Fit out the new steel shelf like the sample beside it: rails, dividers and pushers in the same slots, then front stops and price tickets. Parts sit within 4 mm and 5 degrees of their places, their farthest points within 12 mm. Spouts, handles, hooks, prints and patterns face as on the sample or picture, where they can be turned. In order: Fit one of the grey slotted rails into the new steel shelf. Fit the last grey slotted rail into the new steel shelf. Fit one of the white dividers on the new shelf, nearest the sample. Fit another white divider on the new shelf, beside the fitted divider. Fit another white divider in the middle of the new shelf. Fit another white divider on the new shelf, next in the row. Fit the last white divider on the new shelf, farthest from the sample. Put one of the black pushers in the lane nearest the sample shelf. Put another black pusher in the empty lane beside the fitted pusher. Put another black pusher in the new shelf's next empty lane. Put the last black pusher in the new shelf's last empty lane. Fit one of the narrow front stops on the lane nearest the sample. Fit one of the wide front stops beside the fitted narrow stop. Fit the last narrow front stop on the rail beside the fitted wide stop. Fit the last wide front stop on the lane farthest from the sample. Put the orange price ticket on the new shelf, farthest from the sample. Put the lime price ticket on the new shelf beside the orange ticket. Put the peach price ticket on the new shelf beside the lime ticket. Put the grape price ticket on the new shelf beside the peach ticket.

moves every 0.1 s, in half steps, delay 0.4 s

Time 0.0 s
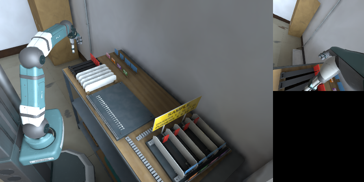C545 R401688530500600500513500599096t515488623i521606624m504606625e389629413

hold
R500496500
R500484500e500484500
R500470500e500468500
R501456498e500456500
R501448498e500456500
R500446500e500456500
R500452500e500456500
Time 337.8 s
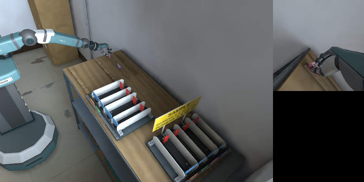C545 R450727570539592509571464560002t515539625i524556626m506555625e340659503

Rt502517493i498495497m499493497
Ri498494497
Rt501514495
hold
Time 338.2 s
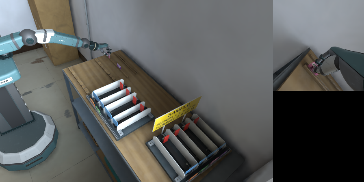C545 R450727570539592509571464560000t515540625i524554626m507555625e340658503

Rt502514495
hold
hold
R498464499
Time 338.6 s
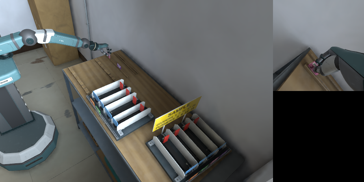C545 R450727570539592509571464560000t515541624i523554625m506554625e340658503

R492434494
R460436476
R424466457499500502500
R403482445
R399488441
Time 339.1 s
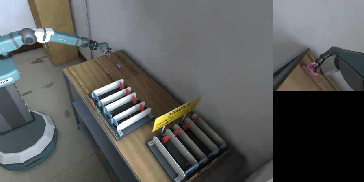C545 R449720569539592509571464560000t515542624i523554625m506554625e338653502

R400492439
R400492439497500503500
R399492441
R399490441497500503500
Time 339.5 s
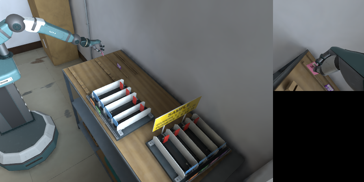C545 R434715561539592509571464560000t515542624i523554625m506554625e332634498

R399490441
R401492441497500503500
R401492441
R400492442
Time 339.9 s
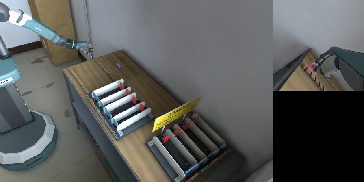C545 R414713549539592509571464561000t515542624i523554625m506554625e321616492

R399492441
R403492442497500503500
R414492448
R430494459
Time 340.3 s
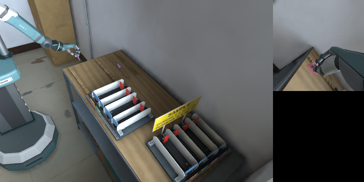C545 R393711536538592508571465561000t515542624i523554625m506554625e308605484

R459498477
R486500491
hold
hold
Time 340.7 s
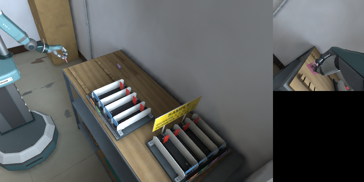C545 R374709525537593508571466561000t515542624i523554625m506554625e295597477

hold
B504500500
B510500500
B519500500
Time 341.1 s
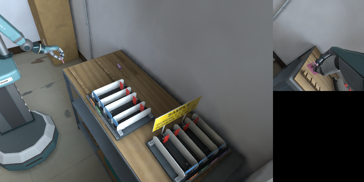C545 R370709523537593507572467562000t515542624i523554625m506554625e292595475

Rt501514495 B527500499
B534500499
B540500499
B547500500
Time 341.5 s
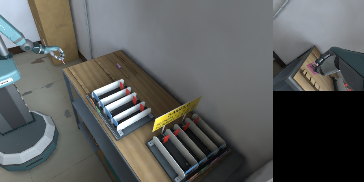C545 R372709521537593507572467562000t515542624i523554625m506554625e293595473

B554500500
B559500499
B563500499
B567500499
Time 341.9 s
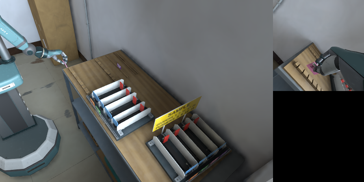C545 R381709509537593507572467561000t515542624i523554625m506554625e301595463

B570500499
B573500499
B574500499
B575500499
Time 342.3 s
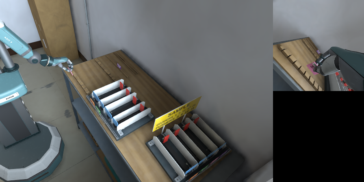C545 R398709486537593507572467561000t515542624i523554625m506554625e319595438

B575500499
B574500499
B572500499
B569500499
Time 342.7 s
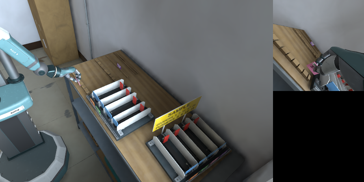C545 R414709464537593507572467561000t515542624i523554625m506554625e333595419

B565500500
B561500500
B557500499
B551500499
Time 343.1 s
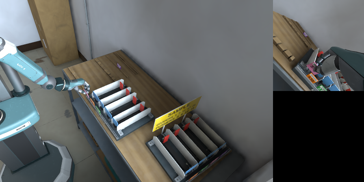C545 R435709437537593507572467561000t515542624i523554625m506554625e356595389

B545500499
B538500500
B531500500
B523500500
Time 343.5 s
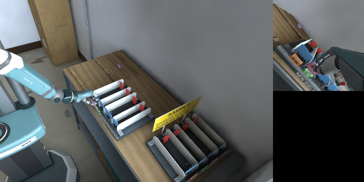C545 R448709419537593507572467561000t515542624i523554625m506554625e367595373

B515500500
B507500500
hold
hold
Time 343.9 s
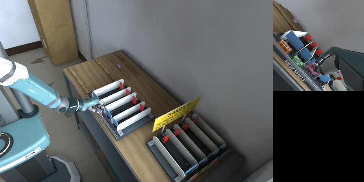C545 R457709407537593507572467561000t515542624i523554625m506554625e377595360

hold
hold
hold
hold
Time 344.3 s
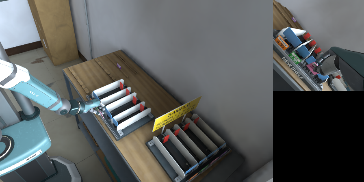C545 R458709405537593507572467561000t515542624i523554625m506554625e379595357

R504518501501500498500
R512536502503502497500
R516544503504502498500
R514538501504502498500
R507522498t500514495
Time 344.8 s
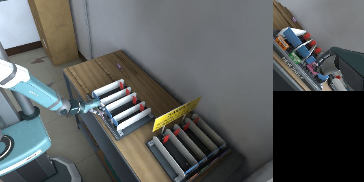C545 R458709405537593507572467561000t515542624i523554625m506554625e379595357

R501508498
R500500500500500500500
hold
hold
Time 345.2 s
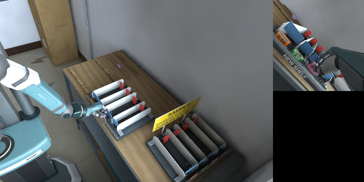C545 R461717405538592508573464559000t515542624i523554625m506554625e389600362

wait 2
R498502499502502501500
R498506499503502503500
R500508500
R500508500
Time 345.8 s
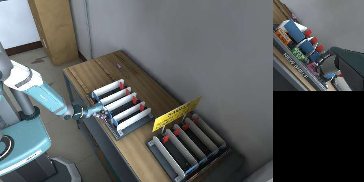C545 R462718405538592508573464559000t514542624i523554625m506554625e389600362

R502506501
R502508501501500498500
R503510503505500491500
R503514503508498484500
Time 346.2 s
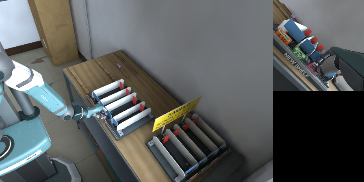C545 R462719405538592509574464557000t514542624i523554625m506554625e390600362

R502518504508498481500
R502520504507498482500
R502514501504498488500
R502508501i499494498m500492496
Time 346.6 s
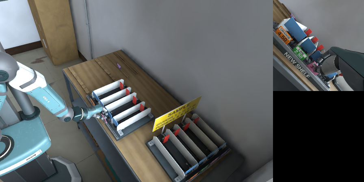C545 R462720406541590511572460557000t514542624i523554625m506554625e392602364

hold
hold
hold
R502506501t501506498i500497499m499495498
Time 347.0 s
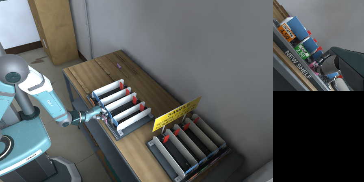C545 R462723406550585515567451556000t514542624i523555625m506555626e398606367

R502504501t500499500i500499500m499500500
R500502500t500498500i500502500m500502500
R498496499t500496500i500504500m500504500
R497474497t500492500i500507500m501506500
R495448496497500503500t501491500i500505500m500505499
R495418496494500511500t501495500i500501500m500501499
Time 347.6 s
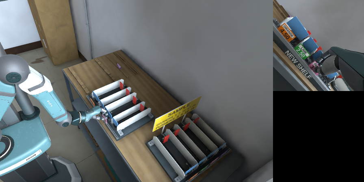C545 R462723406550585515567451556001t514541624i524556626m506557626e398606367

R505406504492500516500
R534426525493500515500
R566462549495498509500
R588488563499498504500
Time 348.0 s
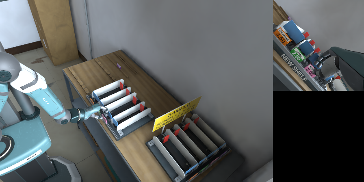C545 R462716406549586514568453557014t514533624i524562626m506562625e393602365

R589496567
R588498566
R588500566503498500500
R589500567
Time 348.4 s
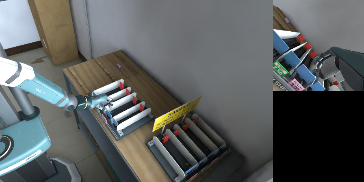C545 R473703414541591510571461559013t514533624i524561626m506561625e385598360

R589500567
R589500567
R591504566
R594510556500498497500
